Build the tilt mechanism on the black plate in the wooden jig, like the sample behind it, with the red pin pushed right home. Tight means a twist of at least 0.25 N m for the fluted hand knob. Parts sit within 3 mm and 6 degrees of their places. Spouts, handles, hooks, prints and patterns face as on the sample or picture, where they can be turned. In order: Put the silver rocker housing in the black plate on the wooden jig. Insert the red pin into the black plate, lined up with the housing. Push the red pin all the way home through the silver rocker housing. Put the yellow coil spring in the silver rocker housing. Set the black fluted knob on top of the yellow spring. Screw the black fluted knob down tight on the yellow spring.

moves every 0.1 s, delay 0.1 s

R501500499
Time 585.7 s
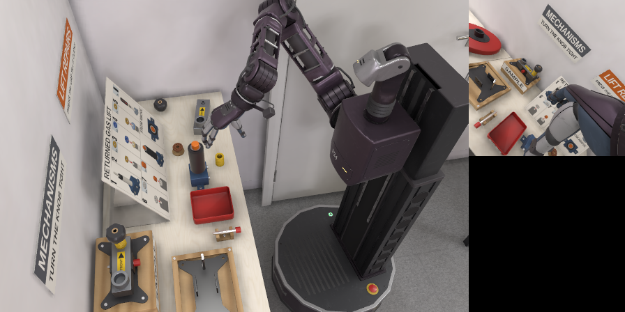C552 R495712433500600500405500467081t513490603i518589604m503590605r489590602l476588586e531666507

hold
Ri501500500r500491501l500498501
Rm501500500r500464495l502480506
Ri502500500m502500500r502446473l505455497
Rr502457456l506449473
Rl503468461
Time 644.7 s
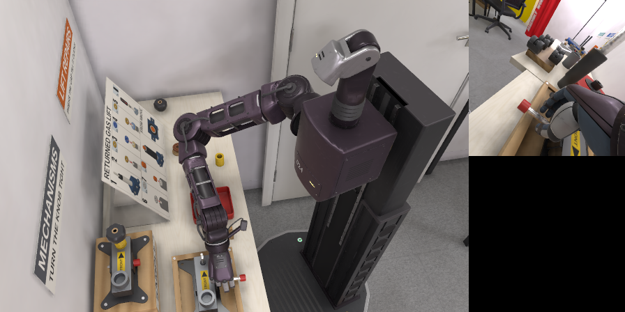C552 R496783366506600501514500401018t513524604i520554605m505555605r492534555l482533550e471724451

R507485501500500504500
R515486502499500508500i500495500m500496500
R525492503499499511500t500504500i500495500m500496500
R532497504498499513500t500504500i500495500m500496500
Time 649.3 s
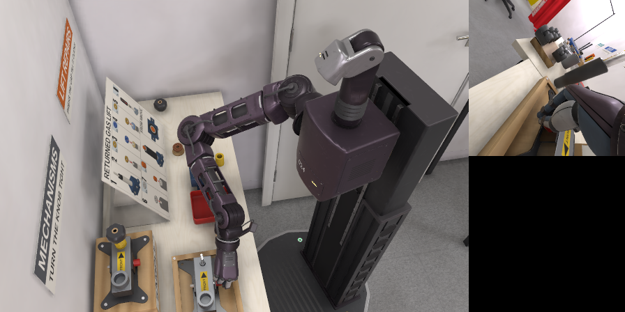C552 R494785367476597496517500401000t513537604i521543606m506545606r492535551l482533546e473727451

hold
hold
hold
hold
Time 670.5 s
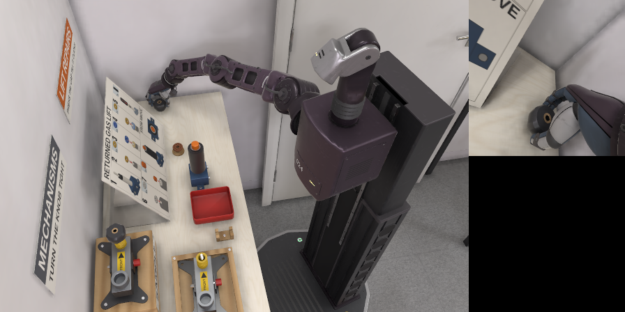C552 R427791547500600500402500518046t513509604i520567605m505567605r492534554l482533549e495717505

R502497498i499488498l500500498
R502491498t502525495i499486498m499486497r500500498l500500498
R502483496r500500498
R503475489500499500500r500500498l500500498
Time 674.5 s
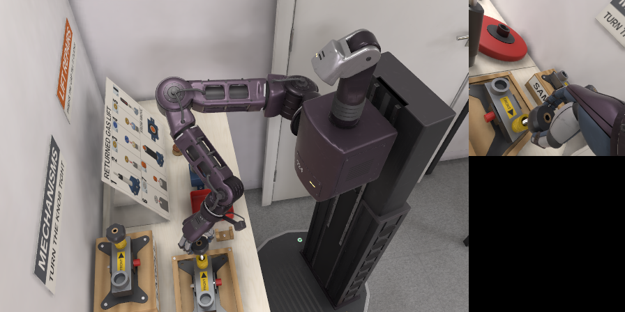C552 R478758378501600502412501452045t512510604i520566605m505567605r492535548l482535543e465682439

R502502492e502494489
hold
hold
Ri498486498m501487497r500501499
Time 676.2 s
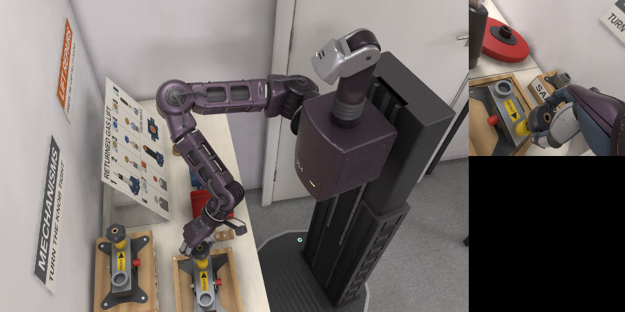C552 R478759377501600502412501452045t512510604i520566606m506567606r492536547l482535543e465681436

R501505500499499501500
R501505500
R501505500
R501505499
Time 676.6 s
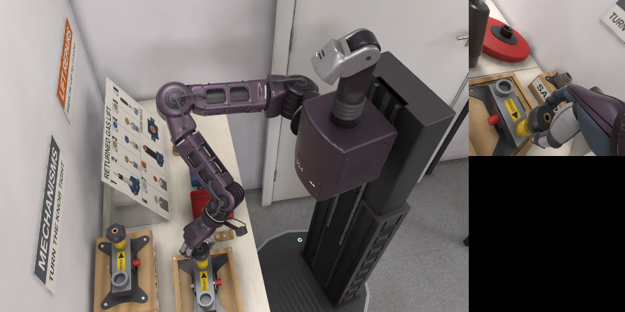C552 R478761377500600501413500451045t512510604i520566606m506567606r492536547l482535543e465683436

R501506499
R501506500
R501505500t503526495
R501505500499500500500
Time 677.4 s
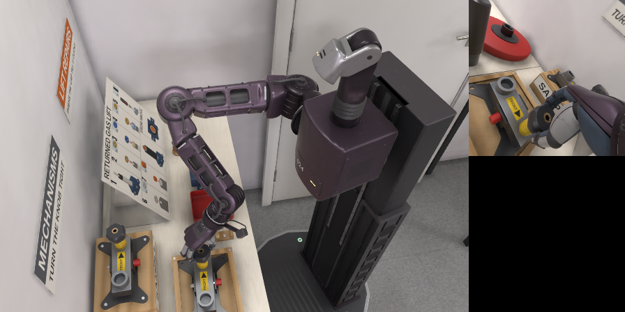C552 R478764377500600500413500451045t513509605i520566606m506566605r492536547l482535543e465685436

hold
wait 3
R500501500500502500500t503531493i498485497m499486496
R501501500500511500500t503533492e503494486
R501501500500523500500i498484496e507487471
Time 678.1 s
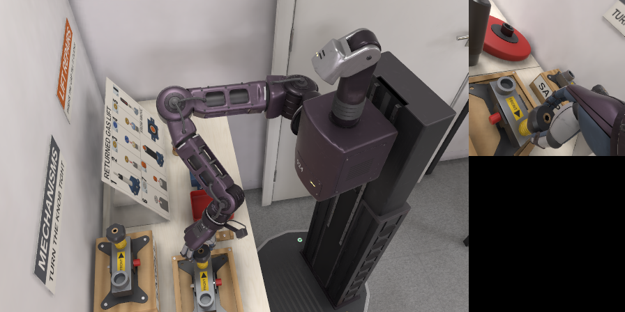C552 R478764377500600500410500456044t513509605i519566606m505566605r492536547l482535543e465685435

R500501500501535500500e513484458
R500501500501543500500e518480453
R500501500500546500500i499484497e522480453
R501501501500546500500e521485461
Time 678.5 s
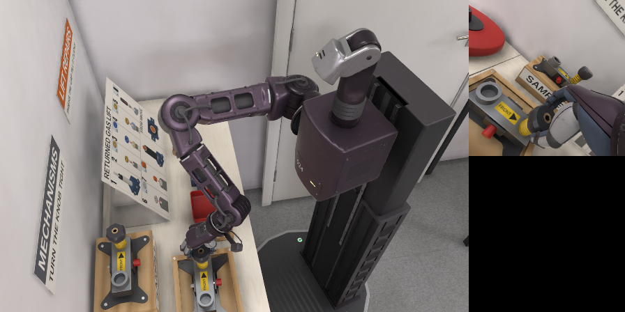C552 R478764377500600500400500502044t513509605i519566605m505566605r492536547l482535543e472677417

R501501501500546500500e519492468
R501501501501545500500t502525495i499488498m500489497e516495475
R501501501501539500500t500509499i499496499m500496499e512498482
R501501501500532500500t500499500i500501500m500501500e511495486
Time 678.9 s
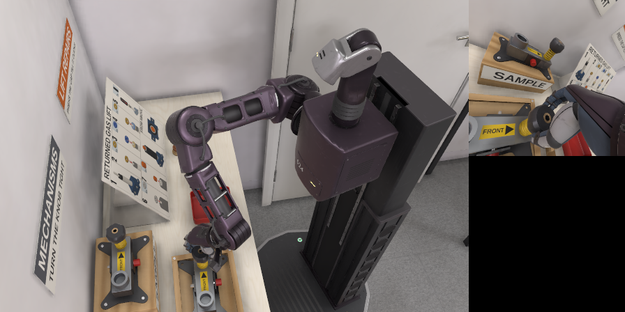C552 R478764378500600500425500566045t513508604i520566605m505566605r492536547l482535543e478674406

R501501500500519500500t500497500i500503500m500503500
R501500500500505500500t500496500i500505500m500505500
R501500500500489499500t501495500i500509500m500509500r500499503l501498502e497501504
R501500500500476499500t501497500i500506500m500506500l500499502e492504510
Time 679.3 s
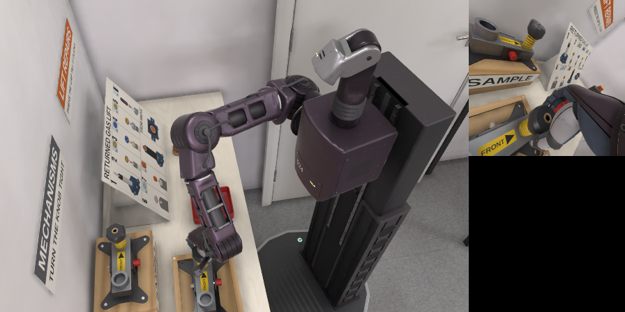C552 R478764378500600500432500573056t512504604i520572605m505572605r492536547l482535543e479673405

R501500500500462500500t500499500r500498506l500499505e488505516
R500500499500453501500t500501500l500499504
R500499499500448500500r500500503l500500503e489492522
R501499499500448500500t500501500r500500502e486495528
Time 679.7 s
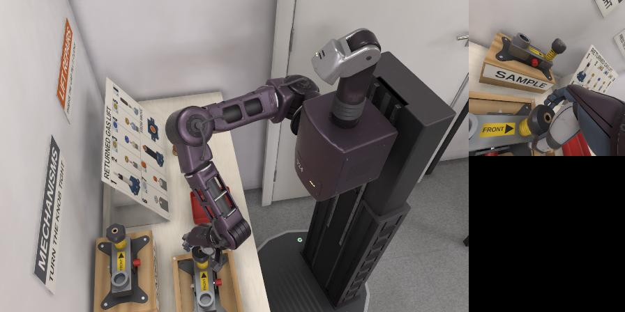C552 R477764377500600501404500529060t513503604i520575605m505575605r492534553l482533548e475673412

R502500499500448500500r500500502l500500501e478507542
R501500498499447500500e475516554
R501500499499447500500l501499501e479517558
R501500499499447500500e484516560
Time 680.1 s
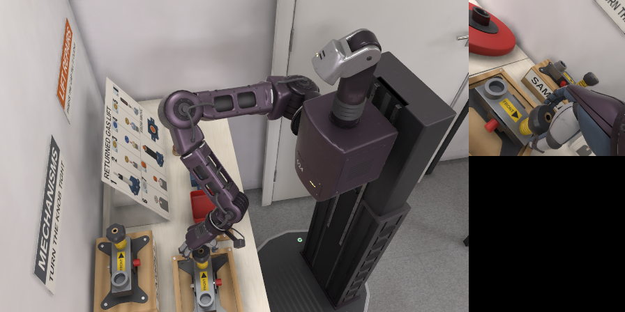C552 R478764377500600501411501455059t513503604i520575605m505575605r492534555l482533549e467677431

R502500499500447500500e489518559
R501500499500447500500e494518553
R501500499500447500500e498506537
R501499498499448499500
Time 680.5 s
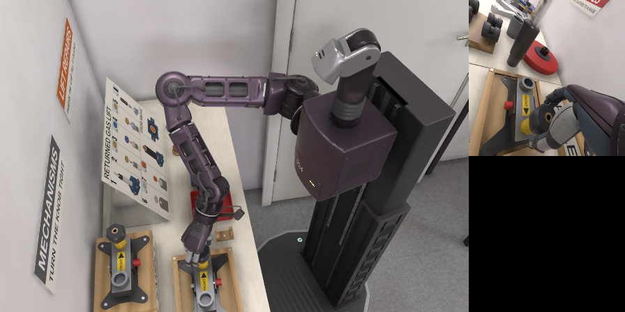C552 R478765377499600502466501406059t513503604i520575605m505575605r492534555l482533550e464683451

R501499498499453499500
R500498498499467500500
R499498498499485500500
hold
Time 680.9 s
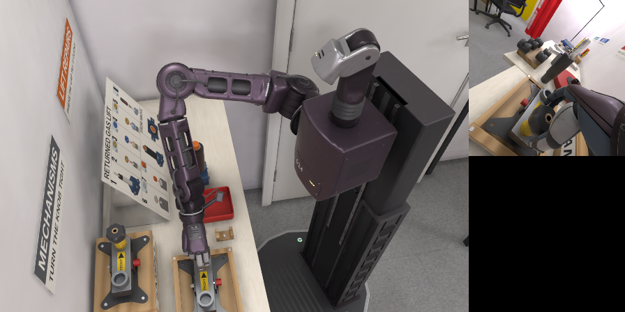C552 R479764376499600500522500402059t513503604i520575605m505575605r492534555l482533550e467669441

R500499501500500500500
hold
hold
R501500498
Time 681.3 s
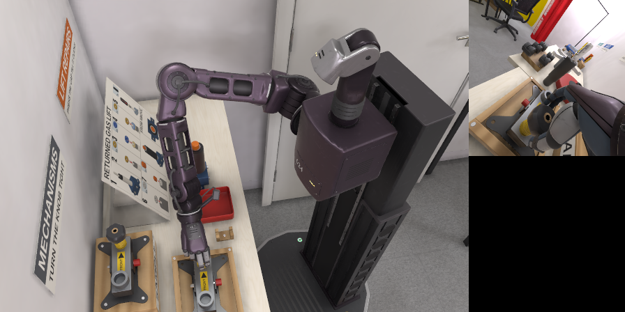C552 R478764377500600500523500403059t513503604i520575605m505575605r492534555l482533550e467669441

hold
Rt500506500i500494500m500495500
hold
Ri500495500m500495500
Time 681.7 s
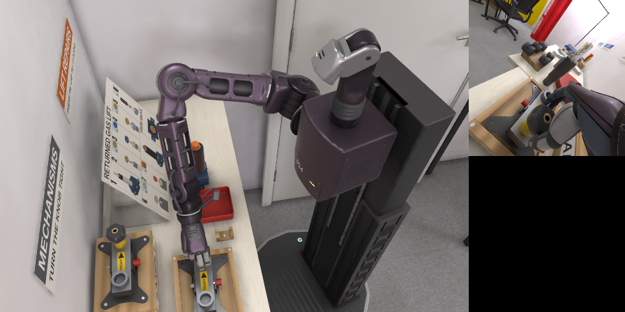C552 R478764377500600500523500403054t513506604i520572605m505572605r492534555l482533550e467669440

Rt500499500i500495500m500495500
Rt500499500i500495500m500495500
Ri500495500m500495500
Ri500501500m500495500
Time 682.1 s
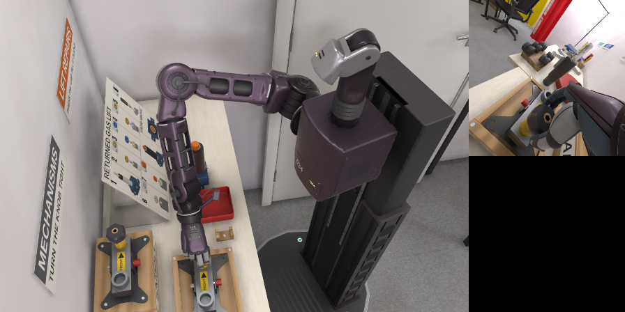C552 R478764377500600500523500403049t513505604i520566605m505567605r492534555l482533550e467669440

Rt500504500i500499500m500499500
Rt501517499i500493499m500495498r500500499l500501499
Rt502528496i499487498m500489496r500500497l500500498
R501500499500503500500t502532494i499485497m500485495
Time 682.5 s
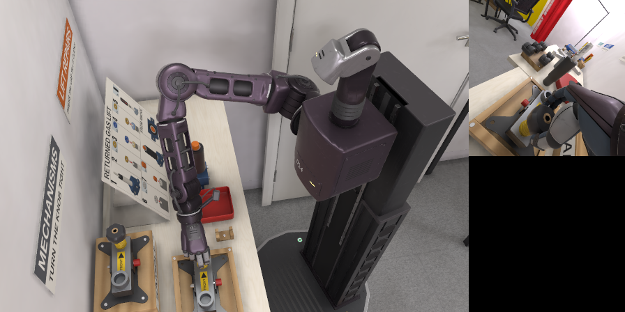C552 R478764377500600500523500403045t513508604i520565605m505565605r492534554l482533549e467669440

R502500498500514500500t502530494l500500498
R502500498500527500500t503532493i498484497m499485496r500500498l501500498
R502500499500539500500r500500498e492554538
R501500499500547500500t506533493r500500498l501500498
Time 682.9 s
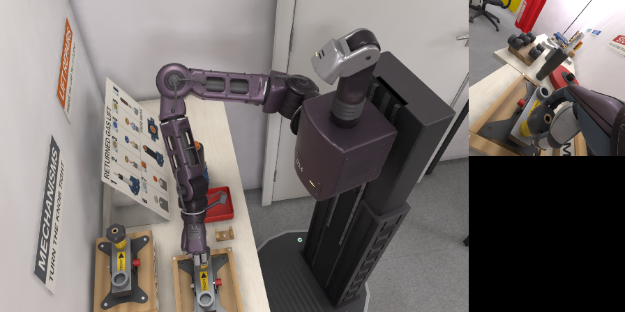C552 R478764377500600501481501402044t510508604i520564605m504565605r492534551l483533546e464682452

R500500498500552501500e499543500
R500500498500552501500r500500498l500500498
R501500498500552500500e501514465
R502500498499552500500e503488447
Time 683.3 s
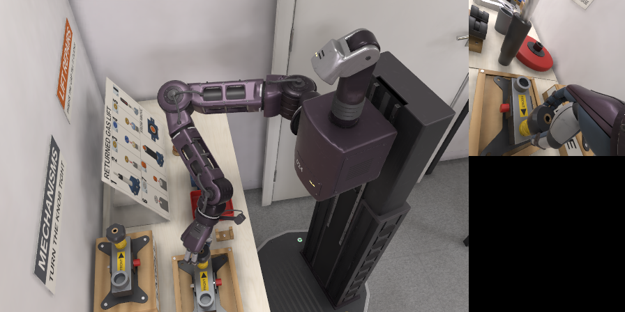C552 R478764377500600501426501433044t511508605i520564605m504564605r492533549l483533544e464695447

R502500497500552500500r499501499l500501499
R501500498500553501500e521449422
R501500498501553501500e528454428
R500500498501553501500t508532493r500501499l500501499e528470444
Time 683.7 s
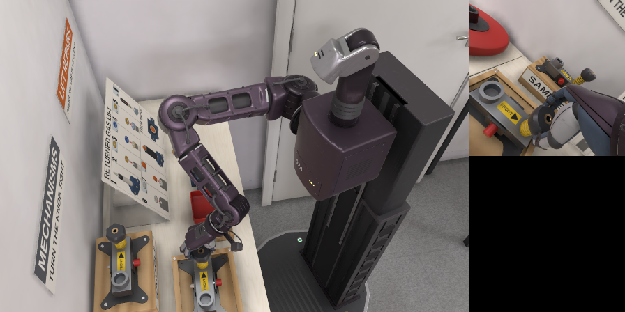C552 R477764377501600501400500509044t509508604i520564605m504565605r491534548l482534543e470679419

R500500498500553501500e524485459
R500500498500552501500e520492469
R500500498500551500500t509532492r500501499l500501500e517497475
R501500498501549500500t506522497i499489498m501490497e523488473
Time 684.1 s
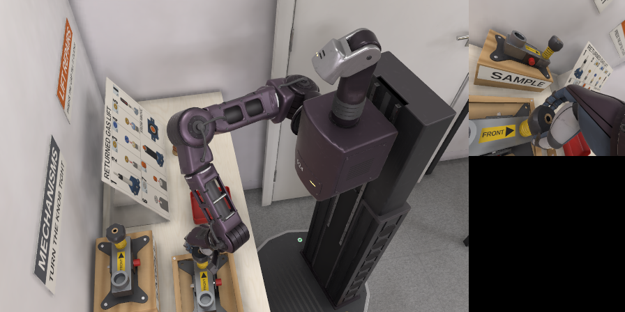C552 R477764377501600501425500567044t510508604i520564605m504565605r492535547l482535543e478675406

R501500497500542500500t501505500i500497500m500497500r500500501l500499500e529482470
R500500496499531501500t498498500i500501500m500501500r500499501l500499500e526486475
R500500496499517501500t499496500i500503500m499503500e515493487
R500500498500503500500t501493500i500506500m500505500l500500501e504498497
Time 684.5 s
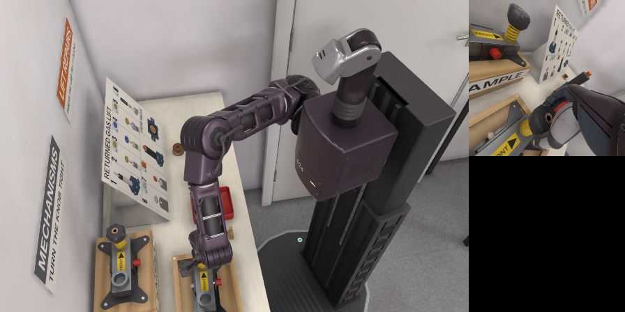C552 R477764377500600500462500592051t510506604i520569606m504570606r492535548l482534543e487670397

R500500499500488499500t502495500i500508500m500507500r500499503l501499503e497499503
R501500499500474500500t502498500m501506499l500499502e491501509
R501500499500461500500t502501500i500503500m501503500l501499504e482506518
R502500500500452500500m501500500r500500504e475512526
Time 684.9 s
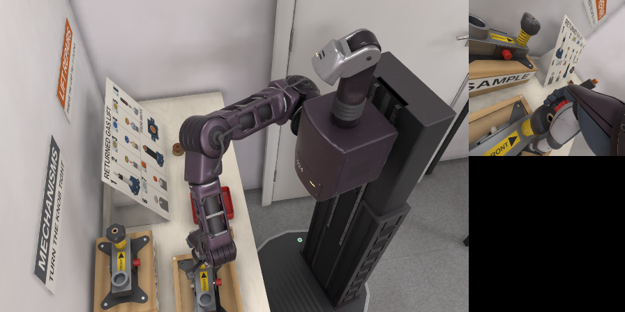C552 R477764376501600501428500569061t512503604i520575606m505576605r492534551l482533547e484670401

R501500499500449500500i500499500r500500504e471516533
R501500498499449500500l500500501e476511532
R501499498499449500500r500500502l500500502
R502499499499449500500e487495527
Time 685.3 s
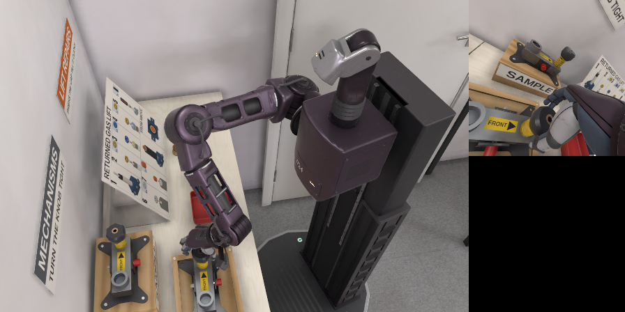C552 R477764376500600501400500503059t512503604i520575606m505575606r492534555l482533549e474674413

R503499499499449500500e480505541
R502500500499449500500e476518554
R501500500499449500500e479523560
R501500500500449500500e484523562
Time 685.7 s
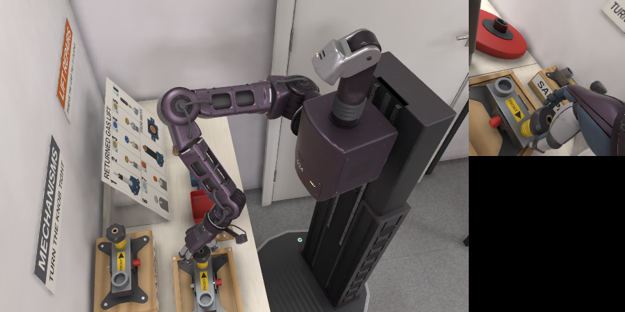C552 R478764376500600501424501435059t512503604i520574606m505575606r492534555l482533550e466678432

R501500500500450500500e490522559
R501500500499449500500t500505500i500496500m500495500e496515548
R500500500499449500500e500497527
R501500499499452500500t500505500i500496500m500495500
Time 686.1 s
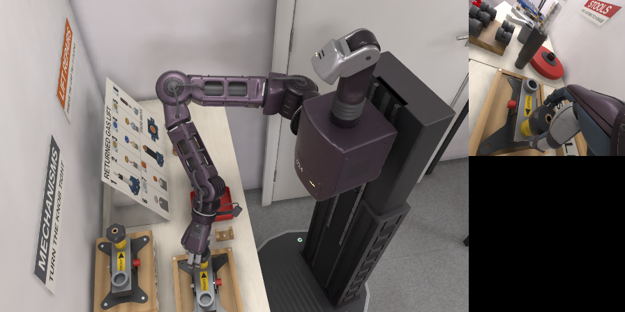C552 R479765377499600501486501401052t512507604i520571606m505571606r492534555l482533550e464683451

R500499499499460499500t500505500i500496500m500495500
R499499499499470499500t500499500i500496500m500495500
R498498499500484500500t499500500i500496500m500495500
R499499499i500495500m500494500
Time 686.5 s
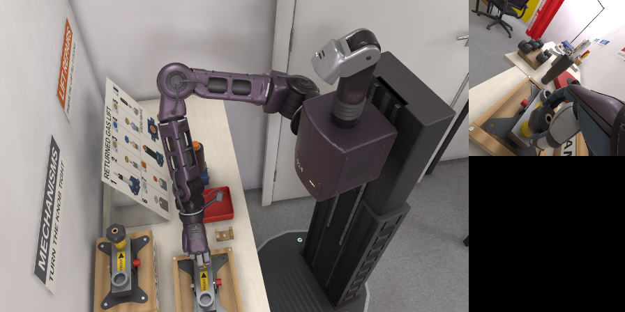C552 R479764377499600500522500402049t513506605i520567606m505566606r492534555l482533550e466670442

Ri500495500m500500499
Rt500502500i500499500m500498499
Rt500514499i499494499m500492498r500500499l500500499
Rt501525497i499488498m500487497r500500497l500500498
Rt502532493i498484496m500484495
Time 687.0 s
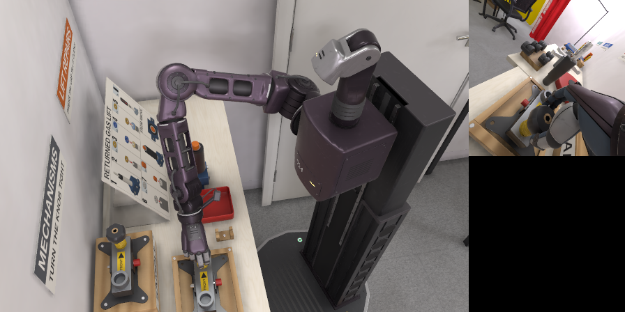C552 R478764377499600500522500402045t513508605i520565606m505565605r492534553l482533548e467670441

R501500499500508500500t502531494l501500498
R501500498500520500500t502531493i498483496m499483495r500500498l501501498
R501500499500533500500t502532493i498484497r500500498e491543537
R500500499500544500500i498485497r500500498l500500498
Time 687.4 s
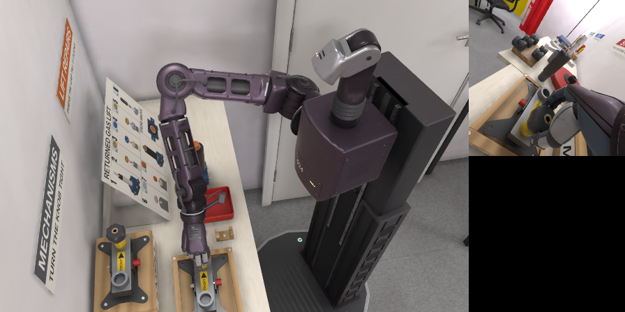C552 R478764376499600501488501401044t512508605i520564605m505565605r492534551l483534546e464679450

R500500499500550500500e497545510
R500500499500552500500r500500498l500500498
R500500498500552501500e500524474
R501500498500552501500e501503457
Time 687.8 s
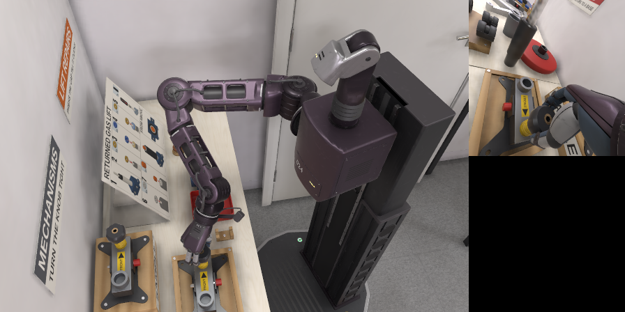C552 R478764376500600501425501434044t512508605i520564605m505565605r492534549l482534544e464695448

R502500498500551500500r500501498l500501499
R501500498500551500500
R501500499500551501500e526448423
R500500499501552501500e529459435
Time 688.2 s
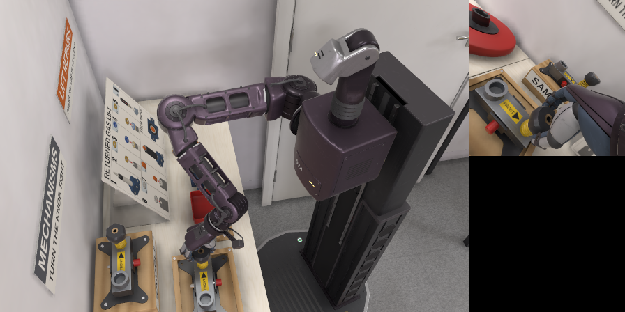C552 R477765376501600500400501491044t511508605i520564605m505565605r492534548l482534543e469681422

R500500499501552501500t506531493r499501499l500501499e526477453
R500500499500552500500e523489463
R501500499500552500500e519495471
R501500499501551500500t505529494i499486497m500484496r500501500e519493475
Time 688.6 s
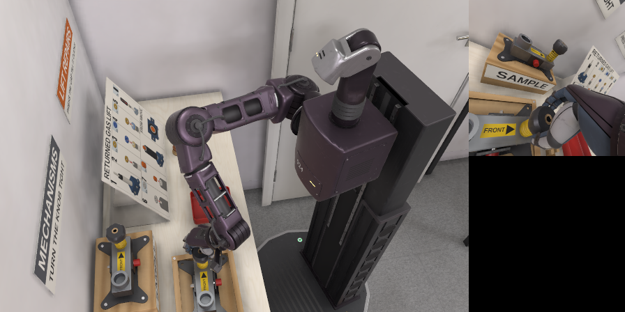C552 R477765377501600501420500560044t512508605i520564605m504565605r491535547l482535542e478675407

R501500498501545500500t502513499i499493499m500493499e527485470
R501500497500536500500t499499500i500501500m500501500r500499500e530482471
R501500496499523501500t499497500i500502500m500502500r500499500e521489481
Rt500495500i500503500m500503500e509497492
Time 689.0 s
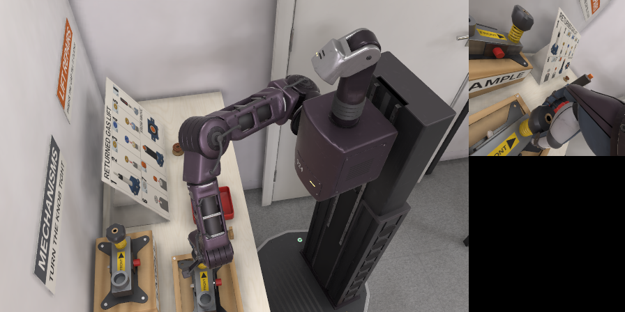C552 R477765377501600501461499592050t511507605i520568606m505569606r492535547l482535542e487670397

R500500498499495500500t500493500i499508500m500507500r500500502l500499503
R500500499499481500500t501497500i499509500m500507499r500499503e495498506
R501500499500467500500i500506500m501505499r500499506l501498505e486503514
R501500499500456500500t501502500i500501500m501501500l500499503e477507524
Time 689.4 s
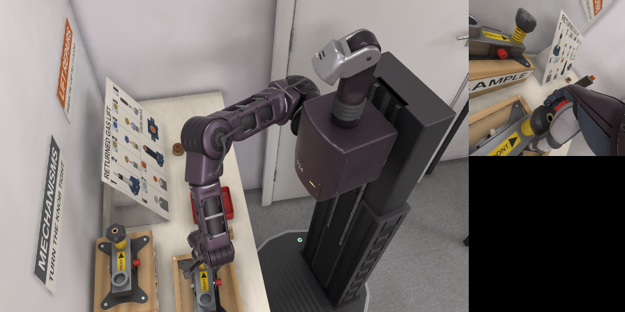C552 R477765377501600501434500575061t512503605i520576606m505576605r492534551l482534547e485670399

R501500499500451500500l500500502e473514529
R501499498499449500500m500499500r500500502l500500501e472515534
R501499498499449500500r500500502l500500501
R501500499499449501500l500500501e485498527
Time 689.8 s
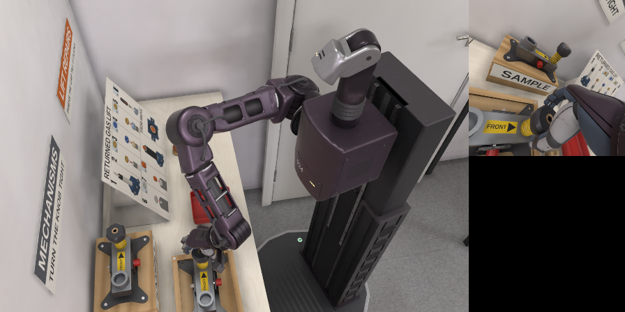C552 R477765376501600501402501521059t512504605i520575606m505575605r492534554l482534548e475674411

R502500499499449500500l500500501e484500533
R503500499499449500500r500500501e478513547
R502499500499449500500l501499501e477519558
R501499500499449500500e481521562
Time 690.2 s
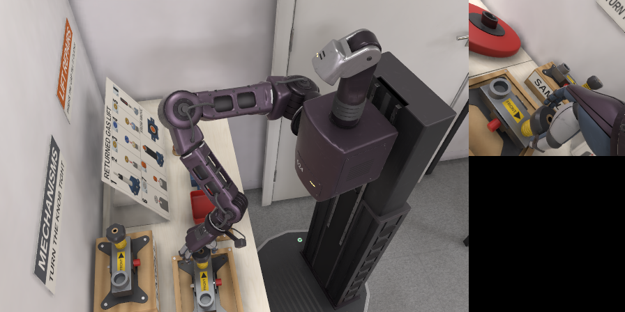C552 R478765376500600501413501451059t512504605i520575606m505575605r492534555l482533549e467677429

R501500500500449500500e487522561
R501500500500449500500t500501500m500498500e493520555
R500500500499449500500t500504500i500497500m500495500e498508540
R501500500499449500500m500495500
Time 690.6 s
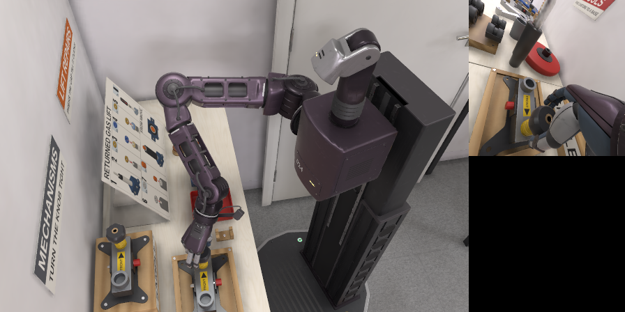C552 R479765377499600501477501403055t512506605i520574606m505572605r492534556l482533550e464684450

R501499499499455500500t500504500i500497500m500495500
R500499498499464499500t500504500i500497500m500495500
R499499499500477500500t500499500i500497500m500495500
Ri500496500m500495500
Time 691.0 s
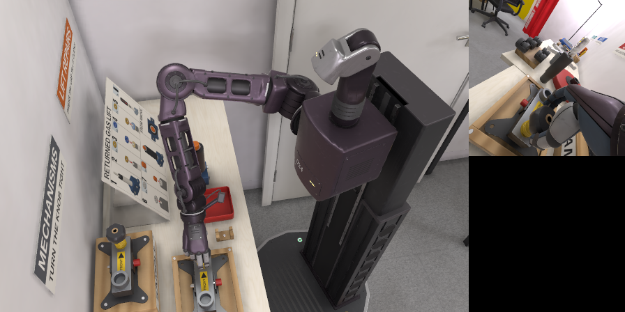C552 R479765377499600500520500402050t514506605i520570606m505567605r492534556l482533550e466671442

Ri500496500m500499500
Ri500496500
Rt499500500i500495500
Ri500495500
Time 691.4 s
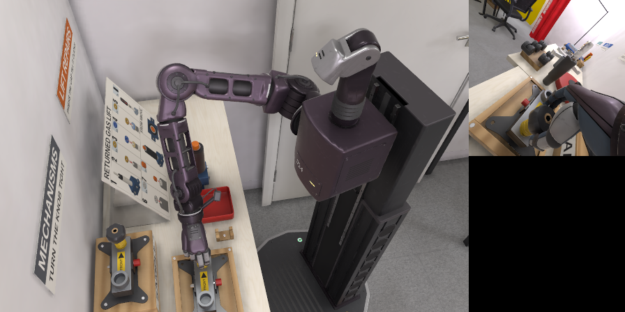C552 R478765377499600500522500402049t513505605i520566606m505567606r492534556l482533550e466670441

Rt500507500i500497499m500496499
R500500499500503500500t500520498i499492498m500491497r500500498l500500498
R501500499500514500500t501531494i499487497m499486496
R501500498500526500500t501531494i499486497m499486496r500500497
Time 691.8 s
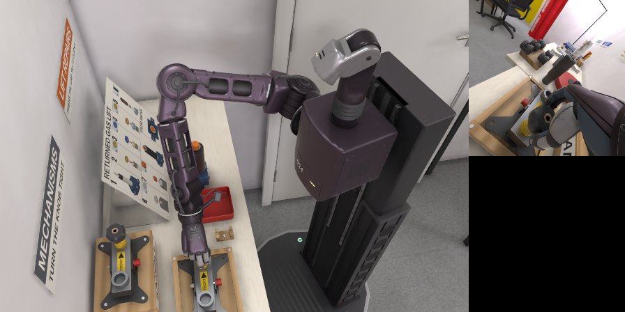C552 R479765377499600500509500400045t512507605i520564605m505565605r492534554l482533548e466673444

R500499499500539500500t502532493i499485497m499485496l501500498
R500499498500547500500t503532493m500485496r500500498
R499499498500551500500r500500498l501501498e499539499
R499499498500552501500t504531493i498485497r500500498l500500498
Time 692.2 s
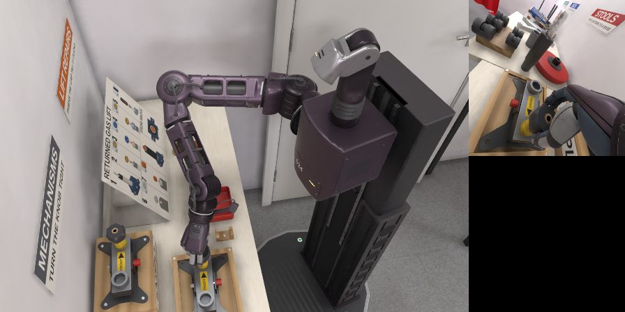C552 R478765376500600501454501411044t512508605i521564605m505565605r492533552l483533546e464691452

R500500498500552501500e501513464
R501500498500551500500t504532493r500500498l500500498e503490449
R501500498500551500500
R501499498501551501500e520449425
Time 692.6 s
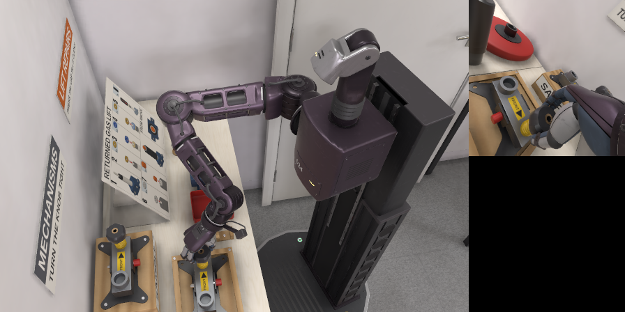C552 R478765376501600500404501474044t510508604i520564605m505565605r492533549l482533544e465689434

R500499499501551501500t507532493r500501498l500501499e527454431
R500499499501551501500e528470445
R500499499501552501500e524483459
R500499499501551500500e521490468
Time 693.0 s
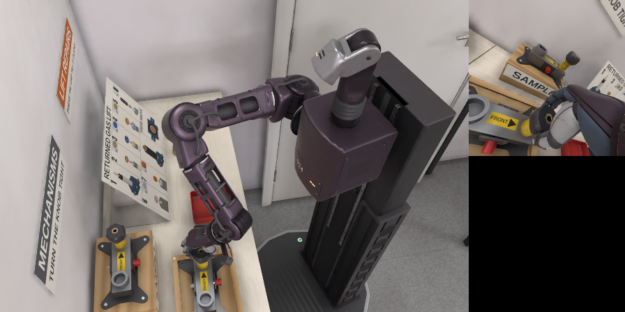C552 R477765377500600501407500536044t511508605i520564605m505565605r492534548l482534543e475676411

R500499499500551500500t507531493m500484495r499501499l500501500e516495477
R501500499500548500500t505522497i498489498m500488497r500501500e522489474
R501500498500541500500t501506500i500497500m500496500r500500501l500499500e530482469
R500499496500532500500t498499500i500501500m500501500r500499500l500499500e528484473
